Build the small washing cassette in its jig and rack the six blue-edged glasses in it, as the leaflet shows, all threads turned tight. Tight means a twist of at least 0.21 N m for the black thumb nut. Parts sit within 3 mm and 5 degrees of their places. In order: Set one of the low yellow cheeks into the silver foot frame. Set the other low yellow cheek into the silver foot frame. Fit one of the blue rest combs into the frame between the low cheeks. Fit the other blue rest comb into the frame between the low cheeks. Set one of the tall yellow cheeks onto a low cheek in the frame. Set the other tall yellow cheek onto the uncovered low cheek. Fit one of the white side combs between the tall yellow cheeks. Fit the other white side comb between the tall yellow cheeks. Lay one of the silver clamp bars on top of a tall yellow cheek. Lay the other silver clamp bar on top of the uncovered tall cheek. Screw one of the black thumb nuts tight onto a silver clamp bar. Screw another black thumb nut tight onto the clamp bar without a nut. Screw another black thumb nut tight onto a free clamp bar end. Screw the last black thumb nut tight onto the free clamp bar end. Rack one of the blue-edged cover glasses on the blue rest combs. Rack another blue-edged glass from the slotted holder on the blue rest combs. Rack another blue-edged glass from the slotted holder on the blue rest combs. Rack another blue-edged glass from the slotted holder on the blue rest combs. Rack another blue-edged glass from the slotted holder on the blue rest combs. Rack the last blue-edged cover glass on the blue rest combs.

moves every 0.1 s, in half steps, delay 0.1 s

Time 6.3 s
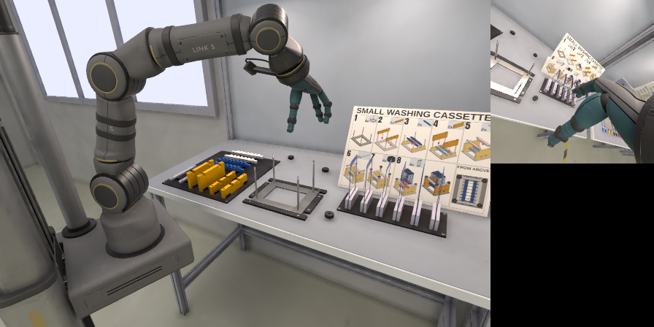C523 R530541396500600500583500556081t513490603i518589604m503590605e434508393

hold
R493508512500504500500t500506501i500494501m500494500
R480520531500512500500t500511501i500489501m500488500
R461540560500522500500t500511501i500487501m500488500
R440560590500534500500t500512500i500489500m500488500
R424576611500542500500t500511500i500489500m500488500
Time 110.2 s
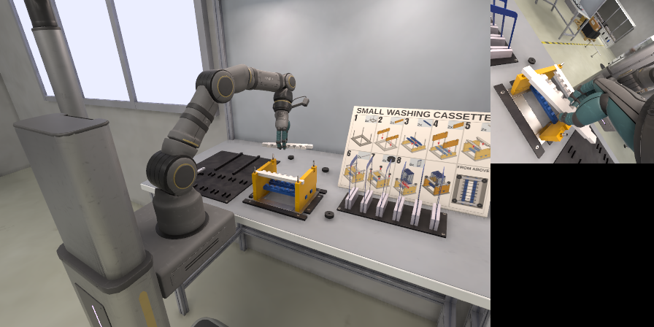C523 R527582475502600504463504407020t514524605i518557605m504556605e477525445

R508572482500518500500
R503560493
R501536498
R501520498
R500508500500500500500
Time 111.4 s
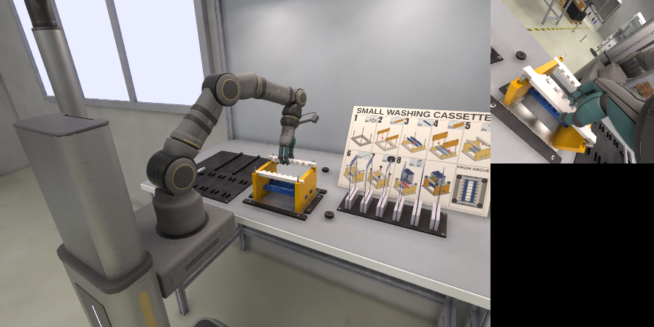C523 R529595470502600503447504415020t514524605i518557605m504556605e480527445

R501514498
R501514498
R501516498
R500516500
R500514500
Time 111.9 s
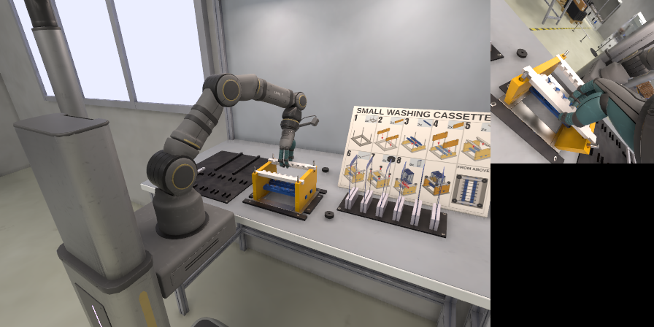C523 R529597470502600503447504415020t514524605i518557605m504556605e481527445

R500510500
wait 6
R502502501
hold
hold
hold
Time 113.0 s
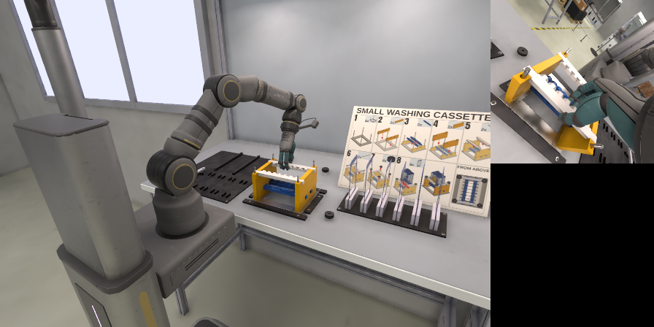C523 R529599470502600503447504415020t514524605i518557605m504556605e481528446

Rt499502499i500499500m500499500
Rt501500500i500499500m500499500
Rt500499500i500501500m500501500
Rt500499500i500502500m500502500
Rt500499500i500502500m500502500
R500500500t500498500i500503500m500503500
Rt499495499i500505500m500504500
Rt499496499i500503500m500502500
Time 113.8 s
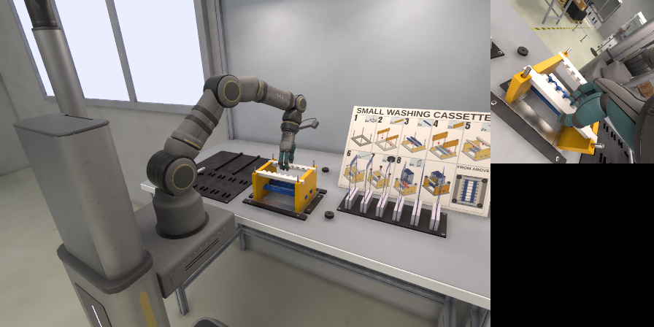C523 R529599470502600503447504415026t515521606i518560605m503559606e481528446

Rt499498499i499500500
Rt499500500
hold
Ri500499500
R497486501
R495460502500498500500e497488488
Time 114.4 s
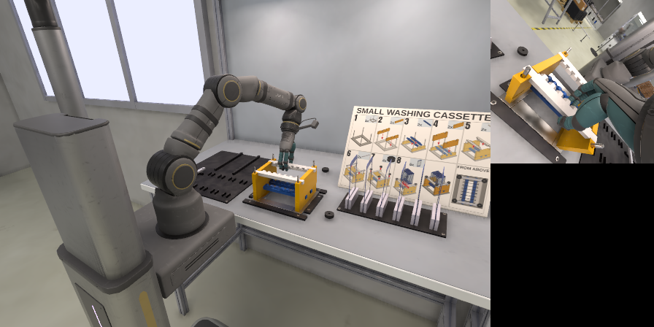C523 R529599470502600503447504415031t513517605i517561605m503561606e481528446

R474438511500490500500
R439424526500474500500
R401438544500458500500
R366470560498444499500
R347502567497438501500
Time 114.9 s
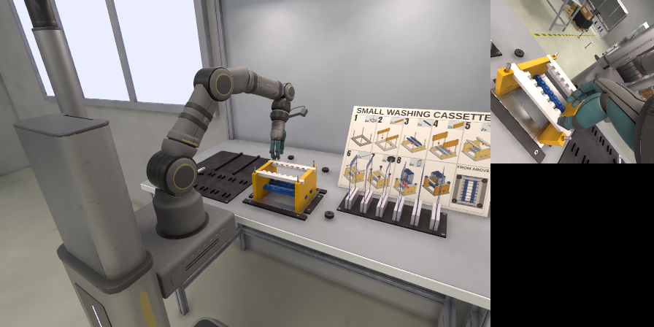C523 R519589474502600504459504409031t513518605i518561605m503561606e475523444

R339522571497434501500
R337530572497432501500
R335532571498432499500
R335534571498432499500
R335532571498432499500
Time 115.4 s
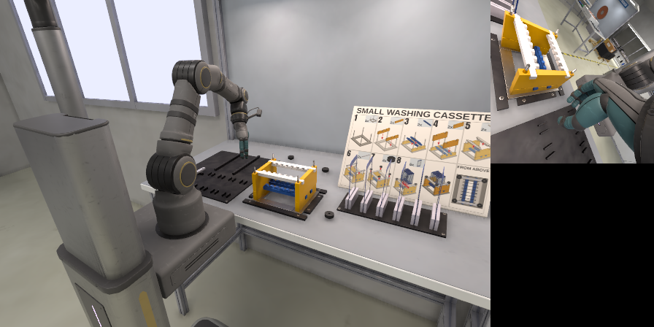C523 R488593488501600502502502400031t513518605i518561605m503561606e461517444

R335534571497432501500
R335534571499432502500e453524545
R335534571499432502500
R335532571499432502500
R335532571500432500500
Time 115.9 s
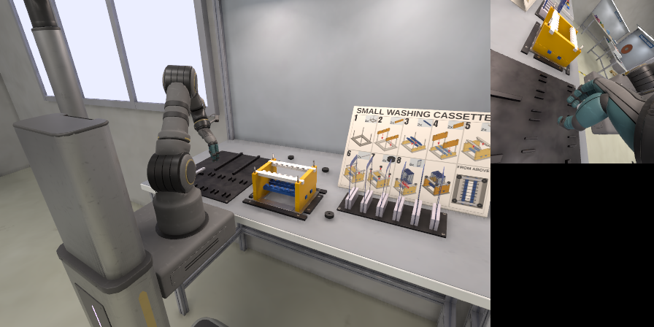C523 R456599502500600501546501411031t513518605i518561605m503561606e451520452

R338534570500432500500
R351536565500438500500
R372538554500448500500
R407538539500462500500
R447536523
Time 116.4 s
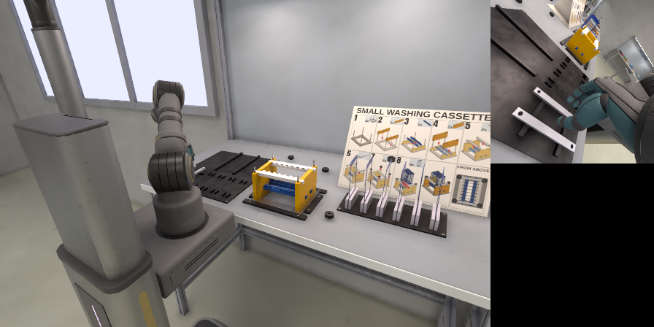C523 R427606515500600500578500437031t513518605i518561605m503561606e438531462

R478530510
R494520504
R501512503
hold
hold
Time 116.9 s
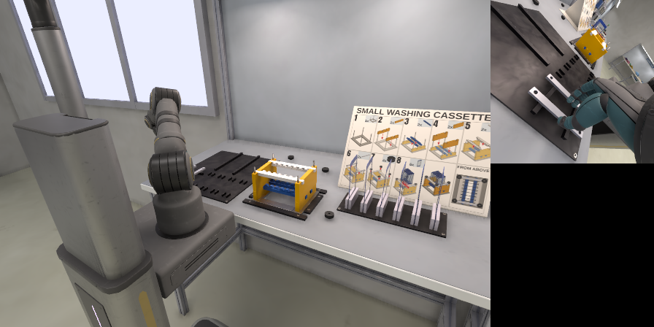C523 R422611517500600500582500443031t513518605i518561605m503561606e433536465

R503500499
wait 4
R503498499
hold
hold
R503516497499498502500
R503534497
R503544497
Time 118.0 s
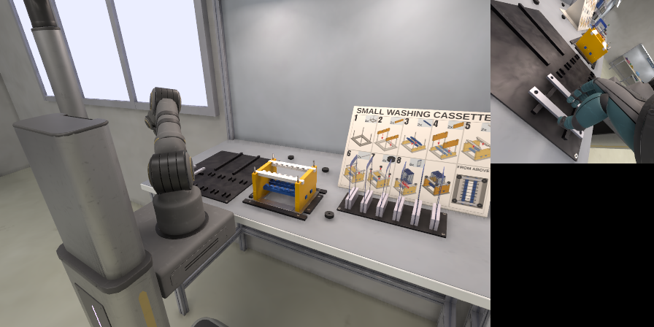C523 R423612517500600500582500443031t513518605i518561605m503561606e434536465

R503540497e504516510
R501526498
R501514498
hold
hold
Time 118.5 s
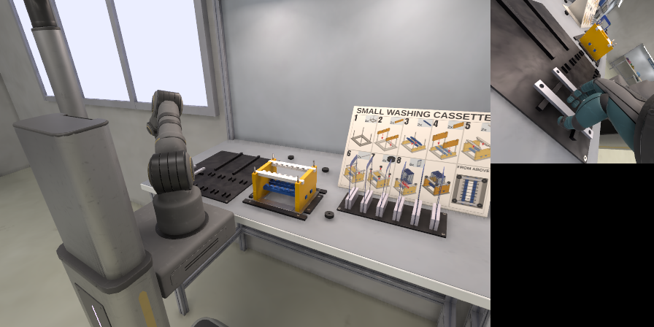C523 R423618517500600500582500443031t513518605i518561605m503561606e434539467

hold
hold
Rt501514500i500491501m500489500
Rt501515500
Ri500490500m500490500
Rt500507499i500494499
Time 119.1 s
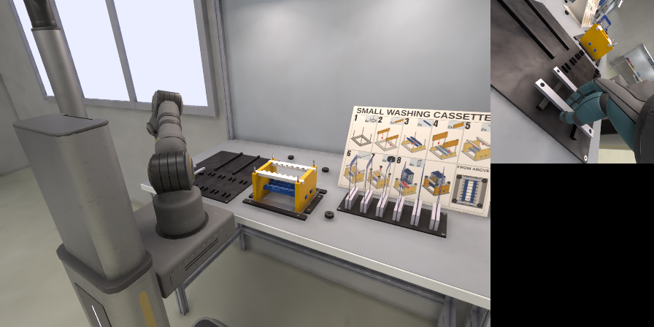C523 R423619517500600500583500444012t514528605i518554606m503552606e434539467

Rt500508498i500494498m500494498
Rt500512496i500494498m500492497
Rt500516494m500491495
Rt499518493m501490494
Rt499521492m501489494
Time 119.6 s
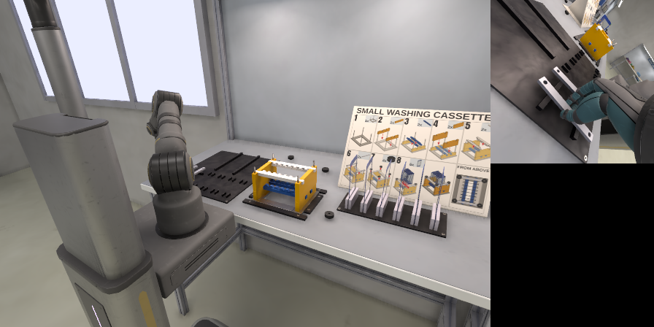C523 R423619517500600500583500444009t514530605i518552606m503550606e434539467

Rt499524490
hold
hold
R503482499
R503464499
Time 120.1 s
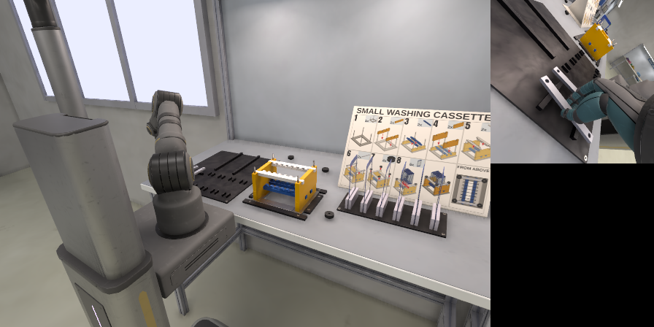C523 R423619517500600500583500444008t515531605i518553606m503551605e434539467

R503446499
R502440501
R502446501
R500460500
R501476498
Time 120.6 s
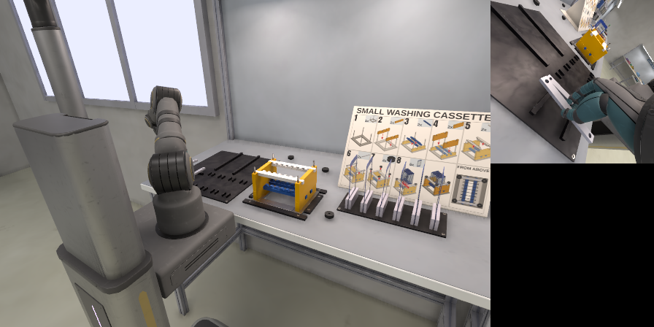C523 R423609517500600500583500444008t515531605i518554606m503551605e434535465

hold
hold
hold
hold
R524492489
R550486474500498500500
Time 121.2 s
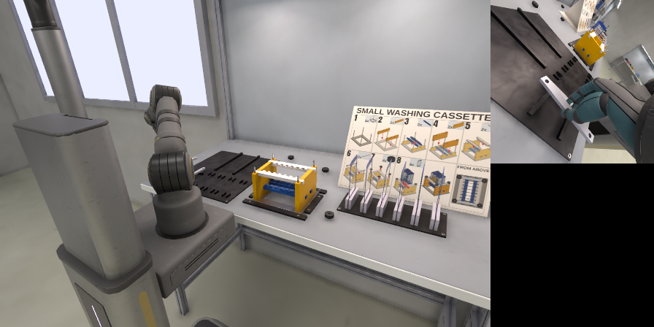C523 R423607517500600500583500444008t515531605i518554606m503551605e434534464

R589476453500494500500
R619468436501492498500
R641462423501492498500
R653460417501492498500
R658460415501492498500
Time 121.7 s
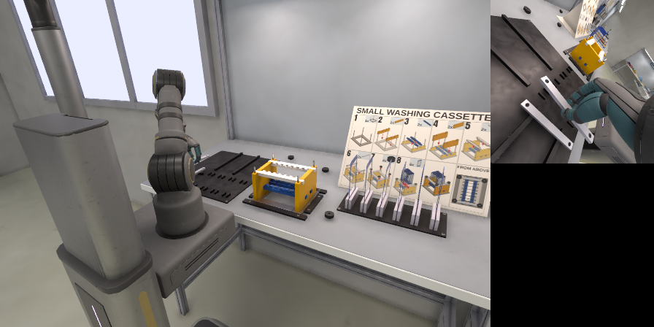C523 R441602507500600501585500447008t515531605i518554606m503551605e442522455

R659460413499492497500
R659460413499490497500
R659460413499490497500
R659460413499490497500
R659460413499492497500
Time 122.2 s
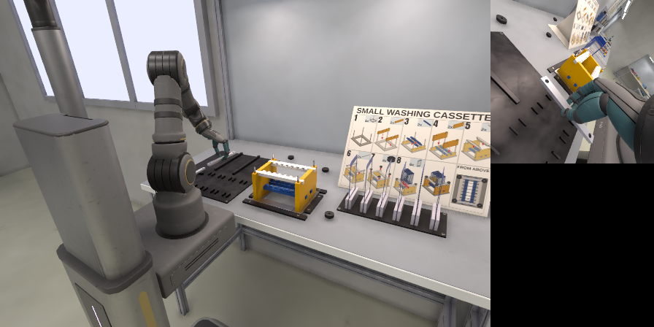C523 R471595491501600501588500452008t515532605i518554606m503551605e448510434

R656460414499492497500
R652462415499492497500
R637466424501492498500
R617476435501492498500
R579492458
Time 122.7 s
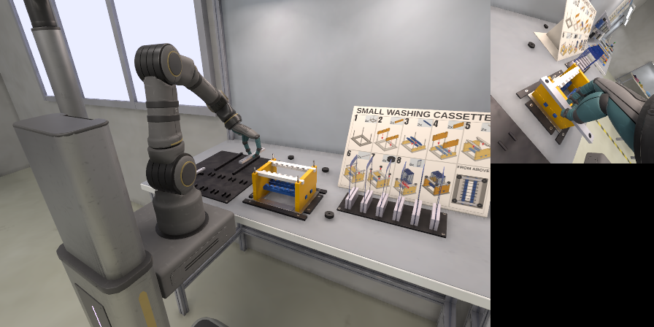C523 R500588475502600501590499457008t515532605i518554606m503551605e448506419

R545508476
R519514491
R507512499
R503508499
hold
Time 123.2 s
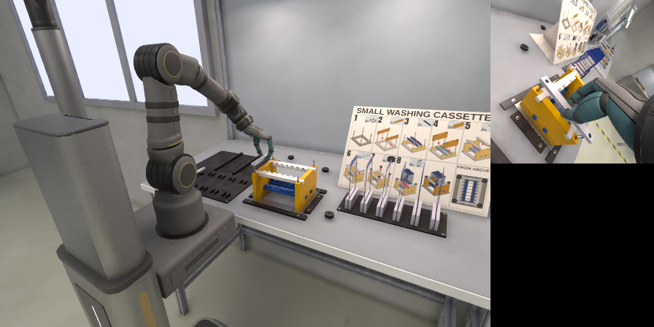C523 R508589471502600501591498459008t515532605i518554606m503551605e449506417

R500502500
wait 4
R501500503
hold
hold
hold
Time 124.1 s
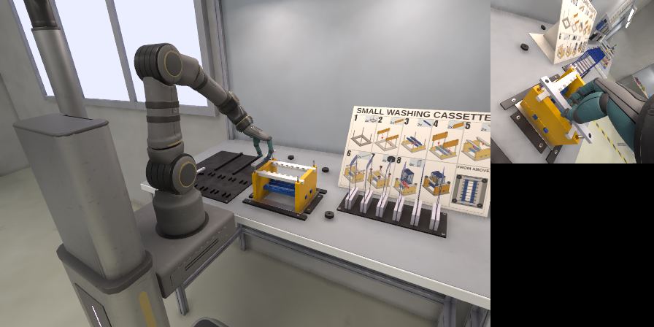C523 R508589471502600501591498459008t515532605i518554606m503551605e449506417

R502504501499500497500
R502506501
R502508501
R502508501
R504506502
R501504503
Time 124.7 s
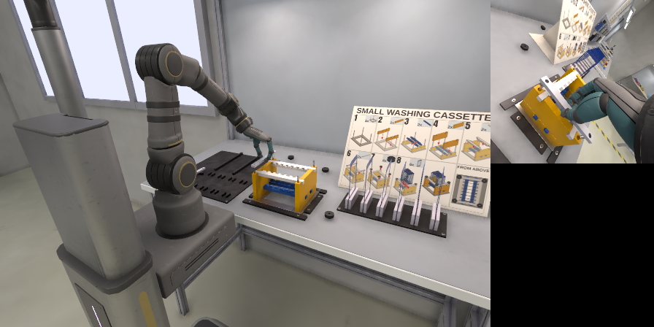C523 R508590471504600501591497459008t515532605i518554606m503551605e449506418

R499502502
R497502501
R498502499
R501502498
R503502497
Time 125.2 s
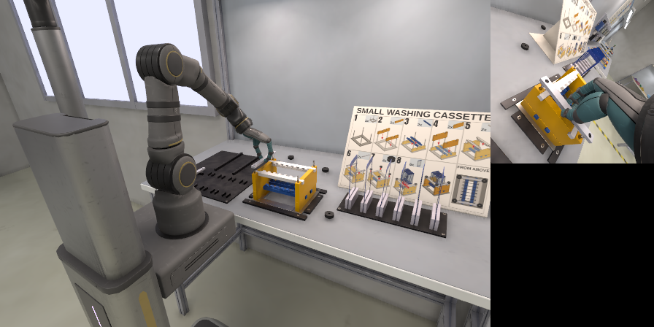C523 R507591471504600501591497459008t515532605i518554606m503551605e449506419

R504502500
R504504502
R502504501
hold
hold
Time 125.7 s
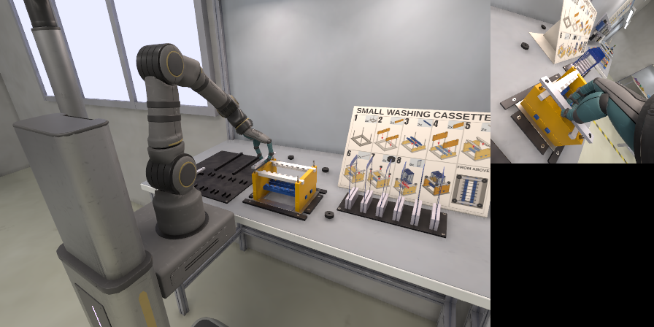C523 R508592471504600501591497459008t515532605i518554606m503551605e450506419

hold
hold
R502506501
R502512501
R502516501
R502514501
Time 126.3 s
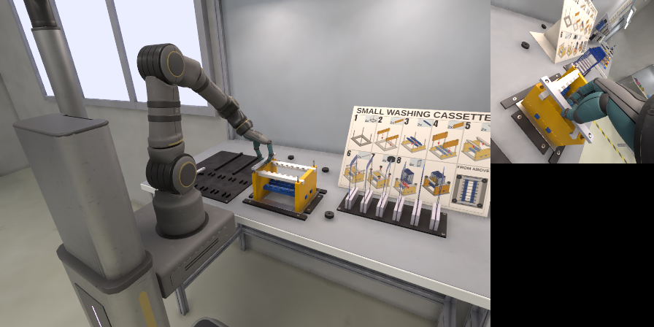C523 R508593471504600501591497459008t515532605i518554606m503551605e450506419

hold
R501504503
hold
R499502502
R500504500
hold
R503504499
R503506499
R502506501
R502508501
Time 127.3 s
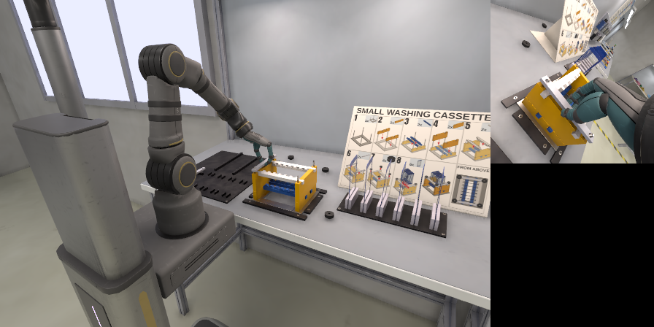C523 R508594471504600501591497459008t515532605i518554606m503551605e450506420

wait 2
R502500501t495502500m501497500
R500494500t494503499m501496499
R500492500500500500500t493504499m501494499
R500492500t495509497m500492498
Rt496513495m500491497
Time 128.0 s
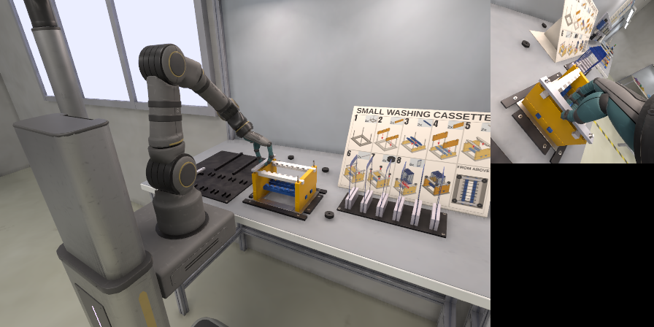C523 R508594471504600501591497459010t512529606i518553606m504551606e450506420

Rt497516493m500491495
hold
hold
R502498501t497506498m500499499
Rt498509498m501498499
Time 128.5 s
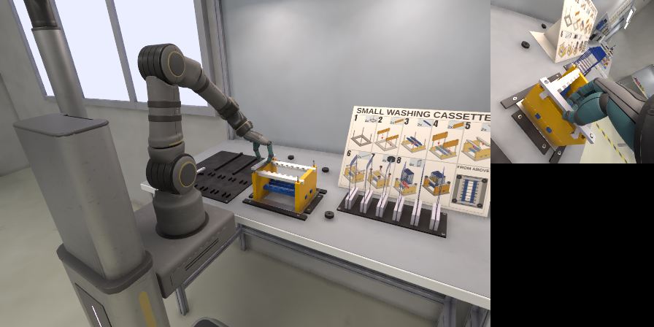C523 R508593471504600501591497459010t510530605i518553606m503550606e450506420

Rt498513497m501497498
Rt499517496m501495498
Rt500520494m500493497
Rt501522492m500490497
R500500500502498501500
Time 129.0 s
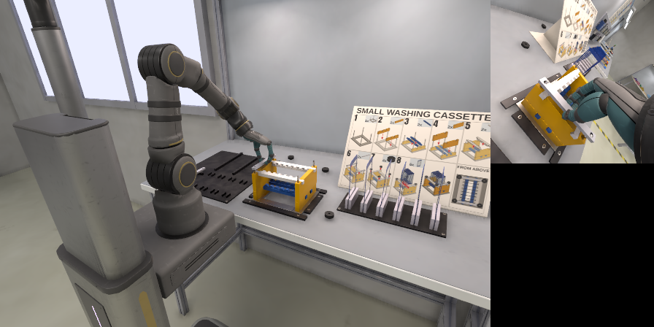C523 R508593471504600501591497459010t510531606i518554606m504552606e450506420

R501500498510496498500
R500502496517494496500
R498504495517496496500
Rt498504497m500495497
R499504497t497504496m500493496
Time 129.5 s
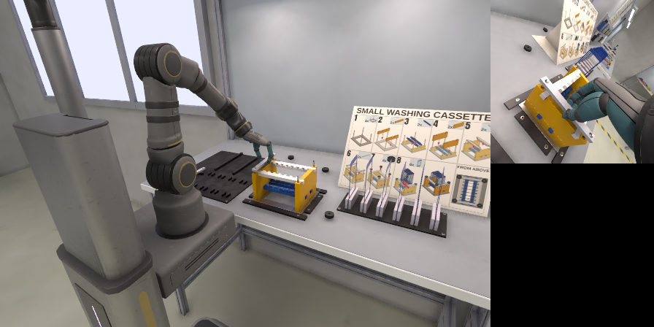C523 R507594471505600507592498461009t511531606i518554607m504552607e449506417

R502504496t497503496m500491495
R503504499t498509495m500490494
R504502500t499514495m501490495
R503502503t500517495
R500502504
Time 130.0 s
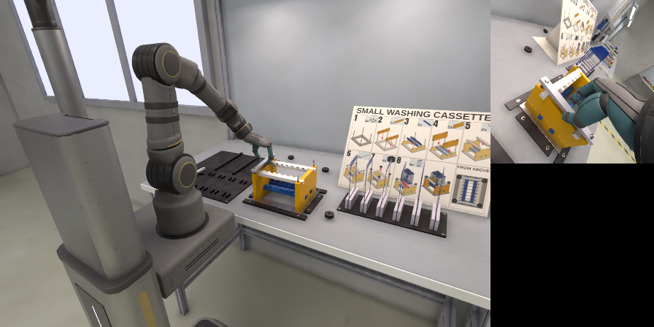C523 R508594471506599510592499461010t510528604i518552606m503549604e448506416

R498502504
R497502501m499499501
R498502499m499499502
R501504498i500492498m499497501
Rt499513495m500494498
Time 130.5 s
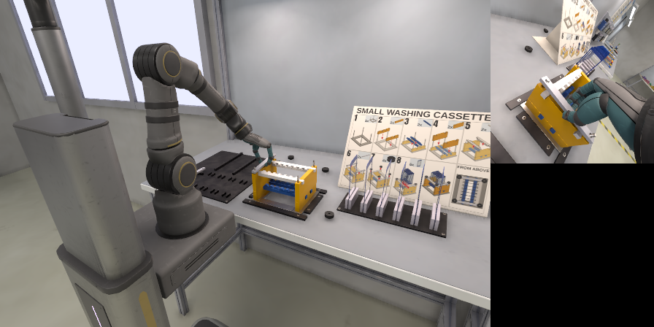C523 R507595471506599510592499461010t511531604i518554606m503552607e448506416

Ri499490497m501491496
Rm501492497
hold
hold
R503498499
R504496500
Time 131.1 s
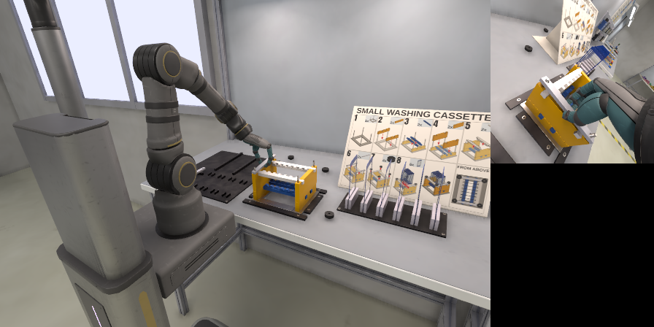C523 R507595471506599509592499461010t510530604i518554606m503551607e449506417

R504496502
R503496503
R498498504
R497500501
R496500498
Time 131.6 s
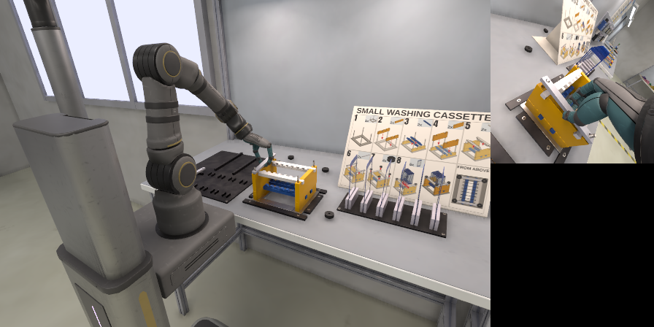C523 R508595471506599509592499460010t510530604i518553606m503551607e449506417

R500500496
R502500496
R504502500
hold
R502504501
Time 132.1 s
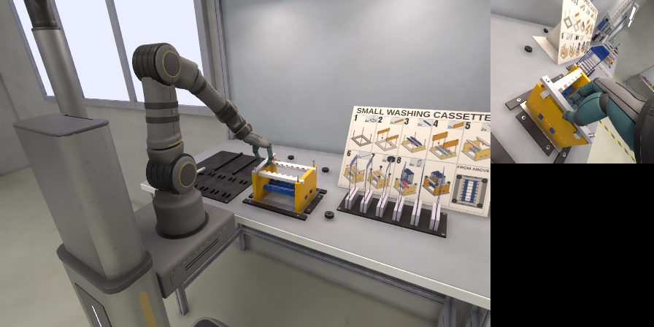C523 R507595471506599510592499461010t510530604i518553606m503551607e448506416

hold
hold
hold
R500492500
R500486500
R502482501
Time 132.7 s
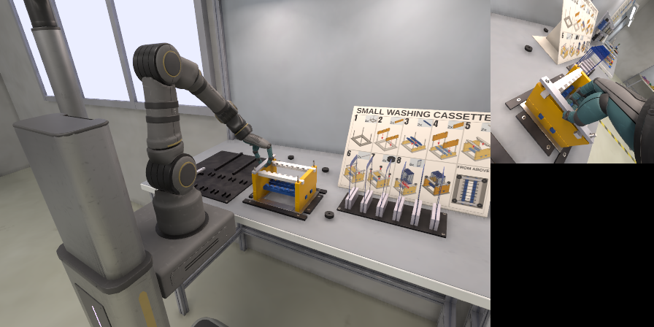C523 R507595471506599509592499461010t510530604i518553606m503551607e449506417

R502484501
R502488501
hold
hold
hold
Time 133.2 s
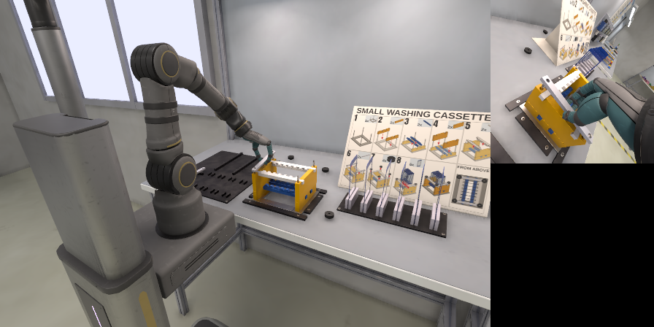C523 R507592471506599510592499461010t510530604i518553606m503551607e448506415

hold
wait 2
R503506503482502497500
R504512506466506494500
R503514508466506494500
R505512504
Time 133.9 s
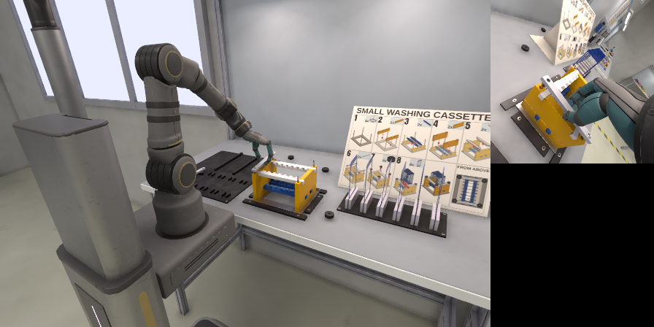C523 R508593471507600500591493459010t510530604i518553606m503551607e449506418

R503508503490500498500
R501506503
R499504502
R497502501
R498502499
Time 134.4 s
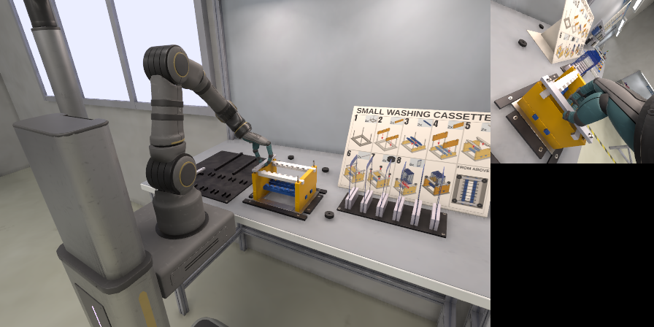C523 R508595471509599493591489459009t510530604i518553606m503551607e452507424

R500504496
R503504497
hold
R504502502
R502502501
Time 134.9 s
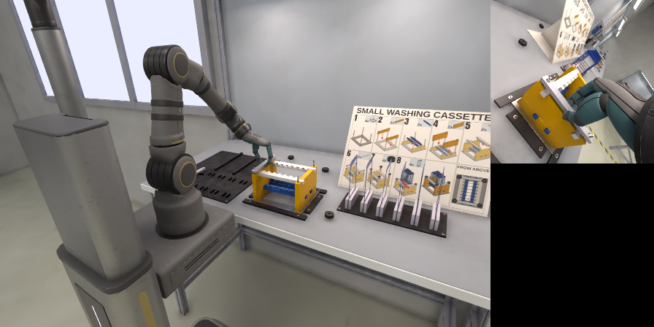C523 R508595471509599493591489459010t510530604i518553606m503551607e452507424

hold
R502502501
hold
hold
hold
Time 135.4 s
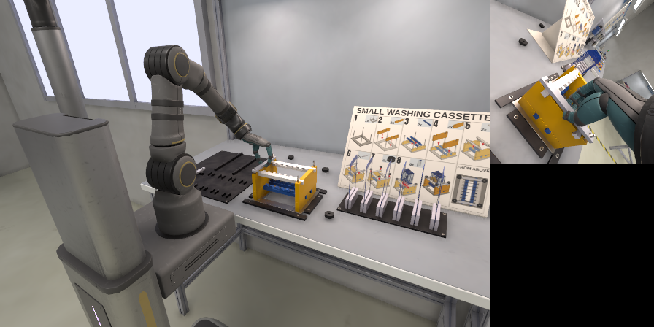C523 R508596471509599493591489459010t510530604i518553606m503551607e452507424

R500502500503500499500
R500506500503502497500
hold
hold
hold
hold
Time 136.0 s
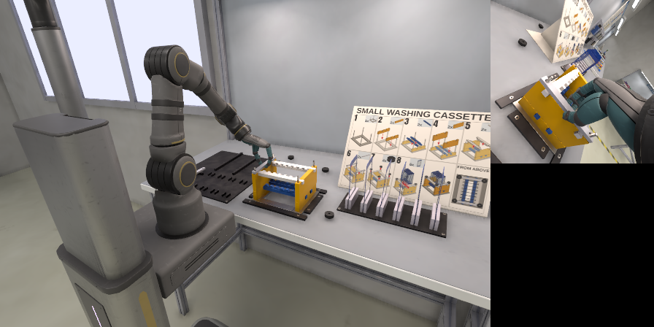C523 R508596471510599494590489458009t510530604i518553606m503551607e452507424

Rt500510496i500493498m500495498
Rt500504499i500498499m500498499
Rt500499500i500501500m500501500
R500496500t500499500i500501500m500501500
R495478502t500498500i500502500m500502500
R483462510502500501500t500498500i500502500m500502500
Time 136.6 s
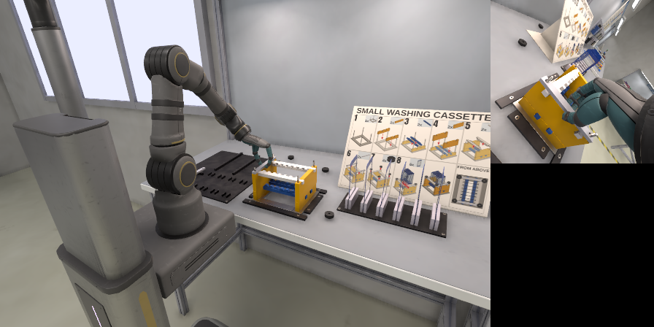C523 R508596471510599494590489458013t510528604i518555606m503552608e452507424

R449464528502504501500t500495500i500505500m500506499
R412482547503506503500t502490500i500508499m501510498
R380504562502508505500i500505499m501508498
R364520570504508506500i500502499m501504499
R356530573504510506500t501498500
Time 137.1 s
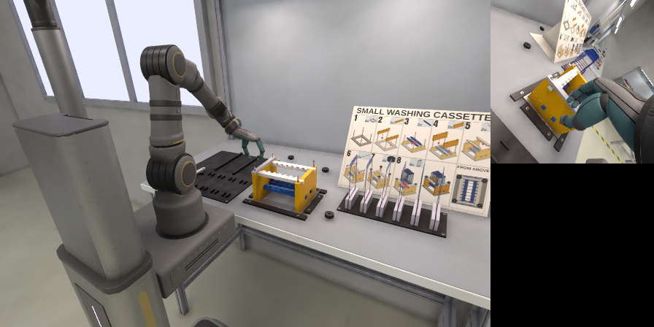C523 R497592477509599495589490456029t511520604i518562605m503561606e450507424

R353534574504510506500i500499500m500499500
R352534576503510508500
R352534576503510508500t501500500e494536585
R352534576503510508500
R353534574504510506500
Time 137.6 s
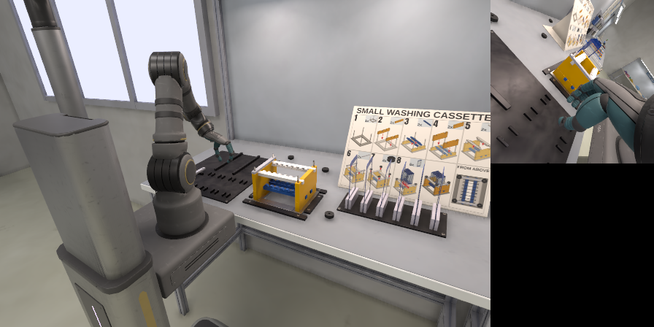C523 R469598492505600497587494450031t512518604i518561605m504561605e449511437

R356534573504510506500
R362534569504510506500
R383538559504508506500
R409540544502506505500
R444538528
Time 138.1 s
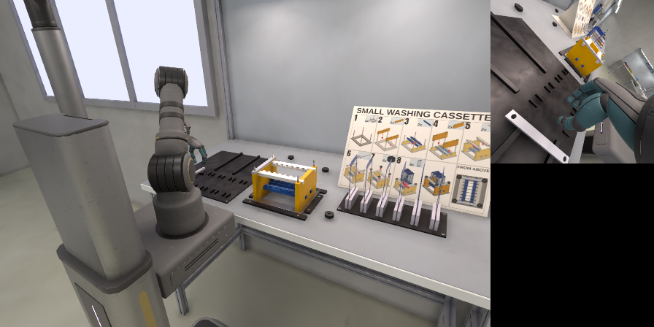C523 R441605506502600499583498445031t513518604i518561605m504561605e444522454

R472532514
R491524505
hold
R500508500
hold
